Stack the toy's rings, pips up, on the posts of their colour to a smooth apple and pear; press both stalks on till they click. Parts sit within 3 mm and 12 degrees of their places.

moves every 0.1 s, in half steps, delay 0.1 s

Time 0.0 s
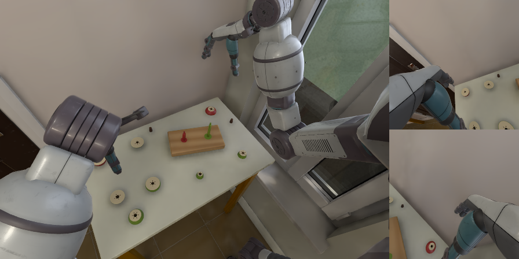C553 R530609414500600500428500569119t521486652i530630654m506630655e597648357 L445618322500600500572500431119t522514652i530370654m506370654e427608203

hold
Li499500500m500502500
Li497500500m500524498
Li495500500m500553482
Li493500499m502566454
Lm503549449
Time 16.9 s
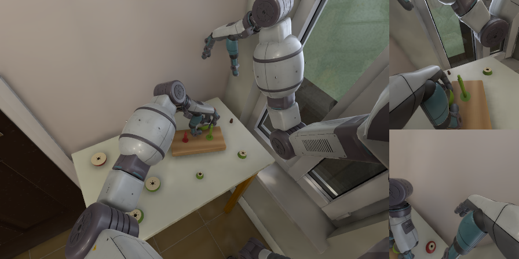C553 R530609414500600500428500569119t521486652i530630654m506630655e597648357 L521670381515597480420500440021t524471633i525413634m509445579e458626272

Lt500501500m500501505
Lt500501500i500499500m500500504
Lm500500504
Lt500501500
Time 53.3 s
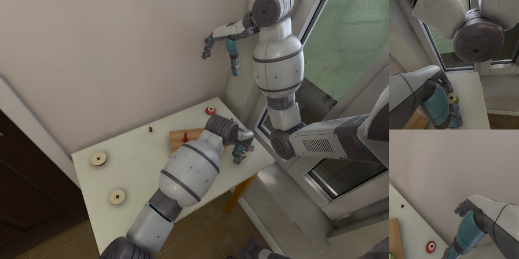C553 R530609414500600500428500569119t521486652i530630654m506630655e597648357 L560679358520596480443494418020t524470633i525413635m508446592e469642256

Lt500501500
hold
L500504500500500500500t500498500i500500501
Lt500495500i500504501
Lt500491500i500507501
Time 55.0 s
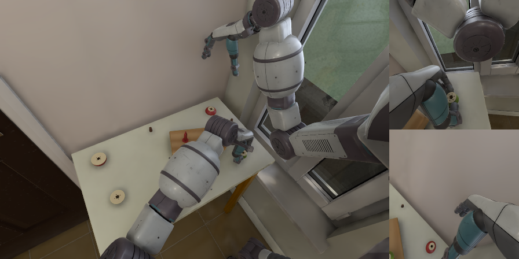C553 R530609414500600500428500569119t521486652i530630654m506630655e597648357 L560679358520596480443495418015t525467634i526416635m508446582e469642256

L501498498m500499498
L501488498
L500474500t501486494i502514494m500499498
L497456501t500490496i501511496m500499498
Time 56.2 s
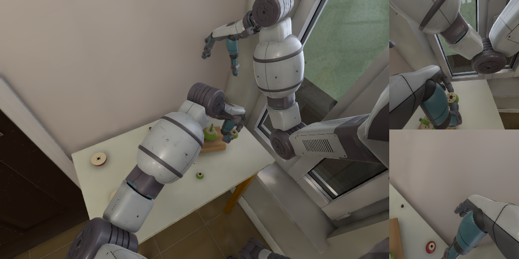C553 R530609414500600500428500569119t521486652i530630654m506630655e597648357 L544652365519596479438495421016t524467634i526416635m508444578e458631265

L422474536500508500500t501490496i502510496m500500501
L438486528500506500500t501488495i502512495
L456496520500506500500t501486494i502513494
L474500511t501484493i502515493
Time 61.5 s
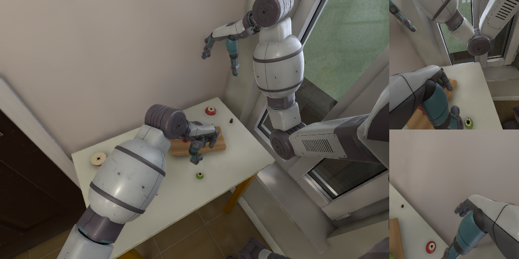C553 R530609414500600500428500569119t521486652i530630654m506630655e597648357 L518658343519596480440495420028t524476633i524408635m508445593e443628237

L489564453
L493552471500498500500
L496538486
L498524495
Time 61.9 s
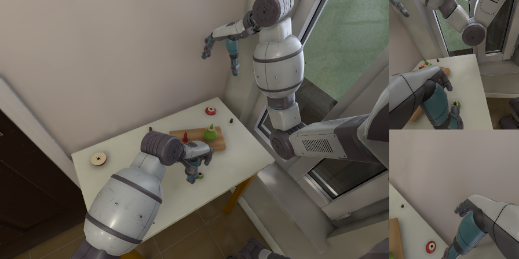C553 R530609414500600500428500569119t521486652i530630654m506630655e597648357 L516670334520596481443495418028t524476633i524408635m508445593e444631222

L500512500
hold
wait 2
L500502500t500497500i500503500
L500506500t500495500i500505500
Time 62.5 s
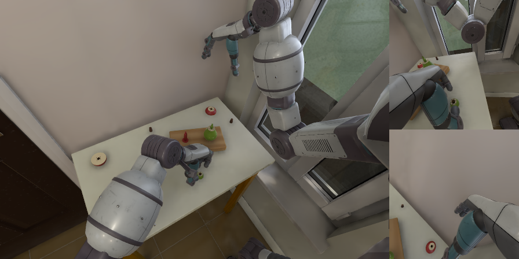C553 R530609414500600500428500569119t521486652i530630654m506630655e597648357 L516673334520596481443495418028t524476633i524408635m508445593e445632220

L500516500
L500522500t500496500i500505500
L501526498i500504500
L501524498t500498500
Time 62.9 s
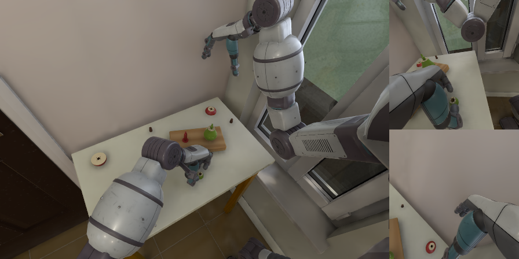C553 R530609414500600500428500569119t521486652i530630654m506630655e597648357 L516675334520596480443495418022t524471633i525413635m508445593e446633220

L500518500t500498500
L502508501t500501500i500502500
L500504500t501497499i501505499m500500497
Lt501494498i501507498m500501496
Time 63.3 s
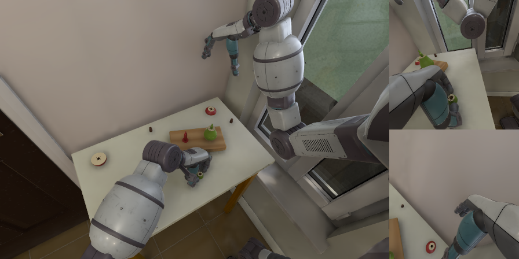C553 R530609414500600500428500569119t521486652i530630654m506630655e597648357 L516679334520596481443495418017t524468633i526417634m508445593e447634219

hold
Lt500501501i500499502m500500503
Lt500499500i500501501m500500503
Lt500492498i501508498m500499499
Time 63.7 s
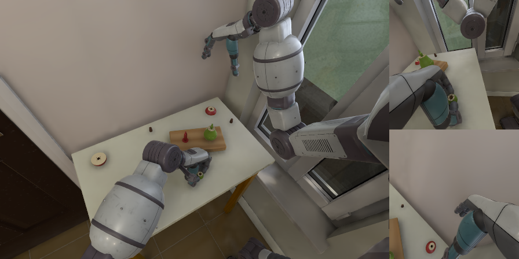C553 R530609414500600500428500569119t521486652i530630654m506630655e597648357 L516679334520596481443495418011t525465632i526421633m508446589e447634219

Lt501484494i502515494m500500496
Lt502482493i503517493
Li503518492m500500496
Lt502481492m500500496
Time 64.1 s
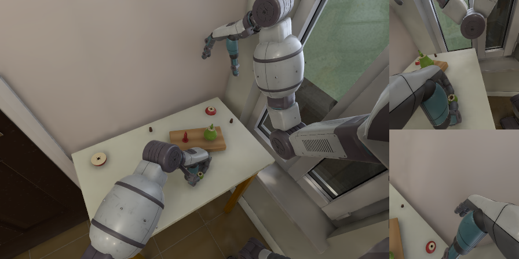C553 R530609414500600500428500569119t521486652i530630654m506630655e597648357 L516679334520596481443495418011t525465633i526421635m509446589e447633219

L501504498m500500496
Lm500500496
hold
L501502498m500500496
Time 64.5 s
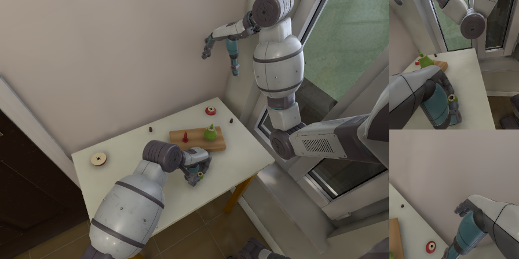C553 R530609414500600500428500569119t521486652i530630654m506630655e597648357 L516679334520596481443495418011t525465634i526422635m509446584e447633219

L501498498
L500488500
L499476502m500498498
L502460505
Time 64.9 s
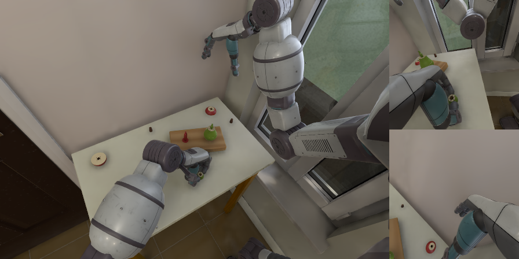C553 R530609414500600500428500569119t521486652i530630654m506630655e597648357 L516679333520596480443495418011t525465634i526422635m509446580e447633219

L504448514498502499500
L506440531498504499500
L510438549500506500500t501482492i503516492
L515438565500510500500
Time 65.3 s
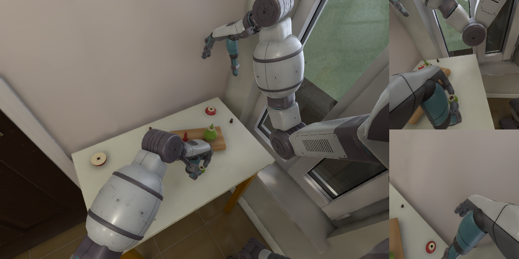C553 R530609414500600500428500569119t521486652i530630654m506630655e597648357 L517669335520596480442495419012t525465634i526422635m509444578e445631225

L520438578500512500500
L524442587500514500500
L525448590500514500500t502483492i503515492
L522458586500514500500
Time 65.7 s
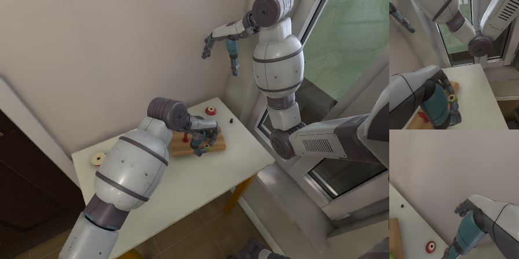C553 R530609414500600500428500569119t521486652i530630654m506630655e597648357 L520656350518596479436495423012t524465634i526422635m509444578e446627247

L520470578500512500500
L516484560502508501500
L511492544502506501500
L507498526
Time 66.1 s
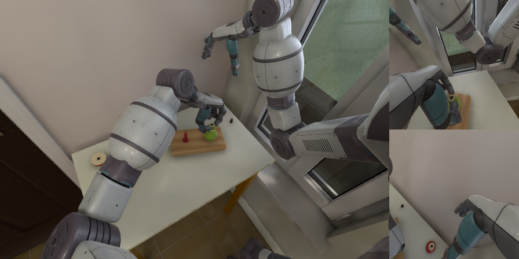C553 R530609415500600500428500569119t521486652i530630654m506630655e597648357 L525648368516596476429495430011t524465634i526422635m509444578e450622267

L502498513
hold
L500500500
L500502500500502500500
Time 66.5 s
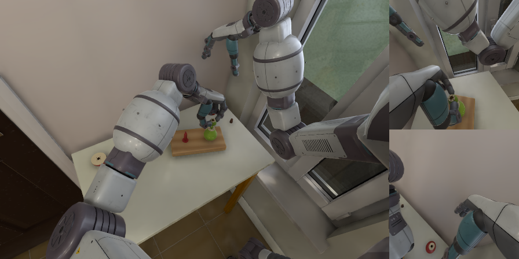C553 R530609414500600500428500569119t521486652i530630654m506630655e597648357 L526647373515596476428495431011t525465634i526422635m509444578e452621271

hold
hold
hold
L500502500
L500506500
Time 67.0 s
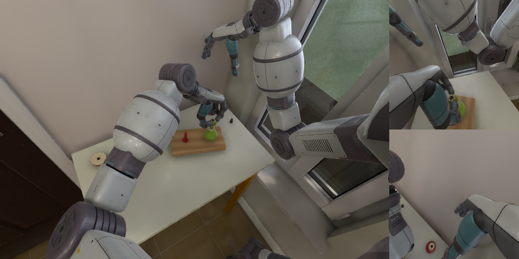C553 R530609415500600500428500569119t521486652i530630654m506630655e597648357 L526647373515596476427495432011t525465634i526422635m509444578e452621271

L502510501
L501512503
L499516502
L500518500
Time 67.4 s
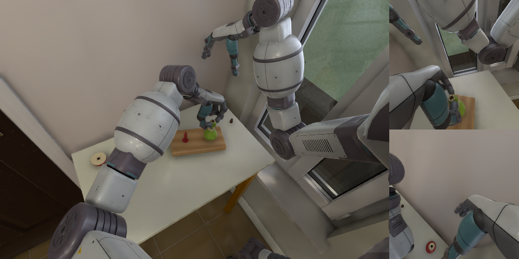C553 R530609414500600500428500569119t521486652i530630654m506630655e597648357 L526649373515596476427495432011t525465634i526422635m509444578e452622271

L501520498t501485493i502513493
L500520500t501486494i502512494e498502495
L500520500t501487494
L500516500t501490496i502509496
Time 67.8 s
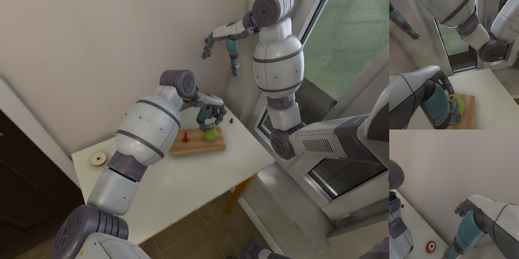C553 R530609414500600500428500569119t521486652i530630654m506630655e597648357 L526653373515596476427495432012t524465634i526422635m509444578e453623270

Lt500497499i500503499
Lt500501500i500499500
L500500500
Lt500502500i500499500
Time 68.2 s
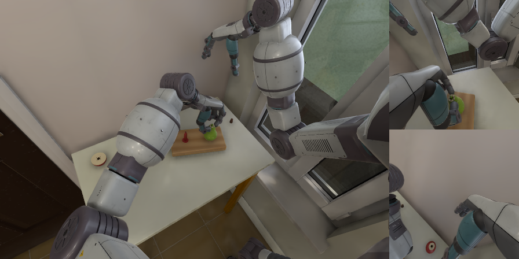C553 R530609414500600500428500569119t521486652i530630654m506630655e597648357 L526655373515596476427495432012t524465634i526422636m509444578e453624269

Li500498500m500500501
Li500497500m500501506
Lt500499500m500500507
Lm500500507
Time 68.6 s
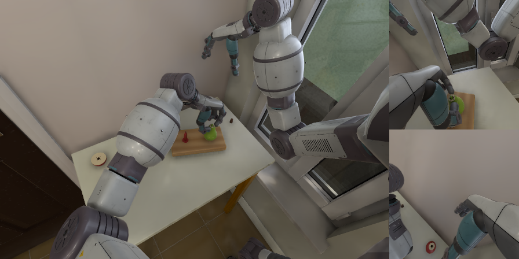C553 R530609414500600500428500569119t521486652i530630654m506630655e597648357 L526655373515596476427495432014t524467634i526420635m509444579e453624269

Lm500500507
Lm500501506
Lm500501505
Lm500501503
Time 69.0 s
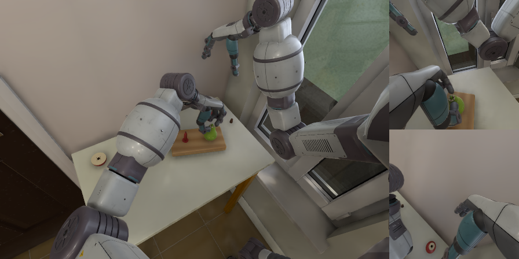C553 R530609414500600500428500569119t521486652i530630654m506630655e597648357 L526655373515596476427495432014t524466634i526418636m509445590e453624269

hold
hold
L500496500
L500492500t500501499i499498499
L500482500t500505500i499495500
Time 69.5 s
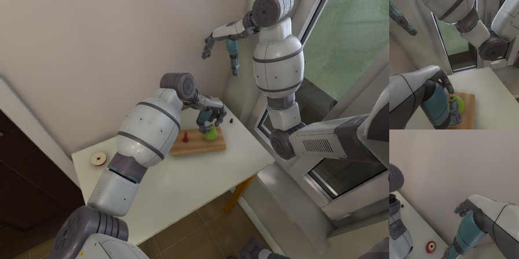C553 R530609414500600500428500569119t521486652i530630654m506630655e597648357 L526655373515596476427495432013t524466634i526418636m509446593e453624269

L496472498t500508500i499492500
L492466494t500510501i499490501
L484468487i499493501
L469478477501498498500
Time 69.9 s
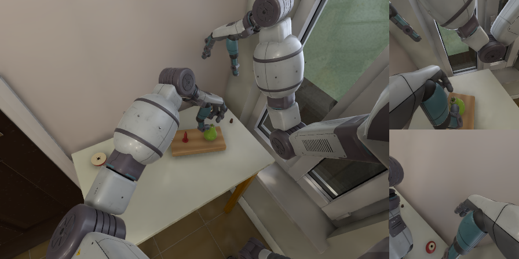C553 R530609415500600500428500569119t521486652i530630654m506630655e597648357 L526651373515596476427495432022t524471634i525412635m509446593e451622270

L456488468
L446496458
L438498454500500500500
L433500451502498501500
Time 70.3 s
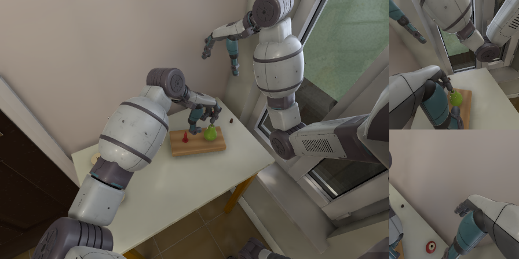C553 R530609414500600500428500569119t521486652i530630654m506630655e597648357 L518647367516596477427496431030t524477634i524407636m509446593e446621262

L432500448
L432500448
L434500449501500498500
L434502449501498498500
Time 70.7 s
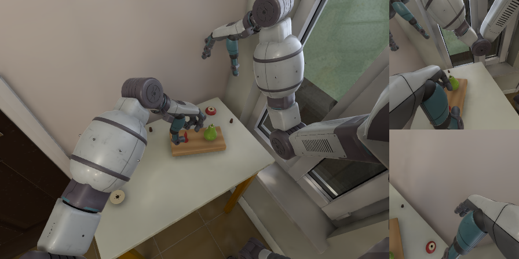C553 R530609414500600500428500569119t521486652i530630654m506630655e597648357 L502646355516597479428496431030t524477634i524407636m509446593e439620247

L431502450e470482432
L432500448
L432500448500500500500
L434502449500498500500
